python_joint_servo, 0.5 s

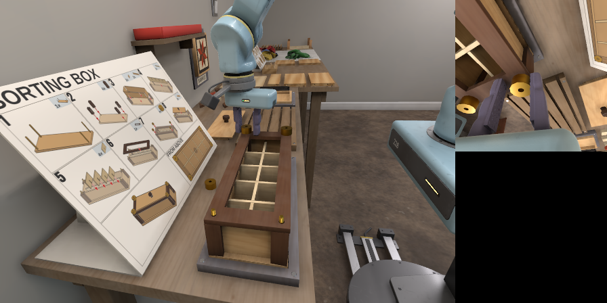R joints -24 40 -25 109 15 44 76, 546 49 83, 0 0 -100, 97 -26 0, 32. Torso joints 528. Base. Camera 443 574 297, 23 -86 -46, -97 -22 -7
arm.servo_j([-0.411, 0.692, -0.433, 1.898, 0.266, 0.761, 1.327])
arm.gripper.move(0.032)
torso.move(0.528)
base.move(0.000, 0.000, 0.000)

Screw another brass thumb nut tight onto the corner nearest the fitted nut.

arm.servo_j([-0.209, 0.643, -0.110, 1.914, -0.039, 0.685, 0.508])
